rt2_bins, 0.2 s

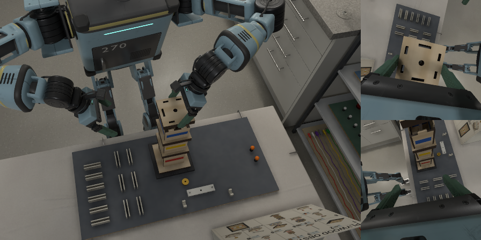R 394 -149 345, 8 56 -82, 99 -12 1, 110. L 453 60 371, -6 -41 -91, -99 11 1, 103. Base. Camera 984 -207 1250, -47 25 -84, 38 92 7

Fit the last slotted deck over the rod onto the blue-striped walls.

0 128 128 128 128 128 128 1 128 128 124 128 128 128 38 128 128 128
